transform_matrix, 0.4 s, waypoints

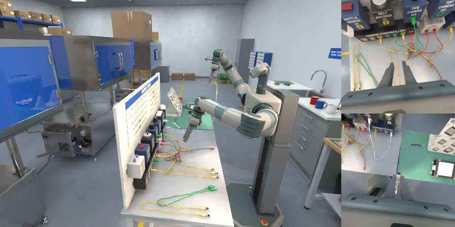R 391 -323 1295, 19 0 -98, 0 -100 0, 15. L 576 329 1058, 34 -1 -94, 0 -100 1, 30. Base. Camera 543 1384 1623, 11 -93 -35, -99 -12 0
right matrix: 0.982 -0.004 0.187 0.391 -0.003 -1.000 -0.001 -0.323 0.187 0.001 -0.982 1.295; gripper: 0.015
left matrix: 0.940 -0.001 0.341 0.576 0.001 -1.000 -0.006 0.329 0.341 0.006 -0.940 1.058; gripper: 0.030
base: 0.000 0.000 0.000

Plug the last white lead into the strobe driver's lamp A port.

right matrix: 0.988 -0.004 0.157 0.325 -0.003 -1.000 -0.003 -0.324 0.157 0.002 -0.988 1.297; gripper: 0.000
left matrix: 0.940 -0.001 0.342 0.576 0.001 -1.000 -0.007 0.329 0.342 0.007 -0.940 1.058
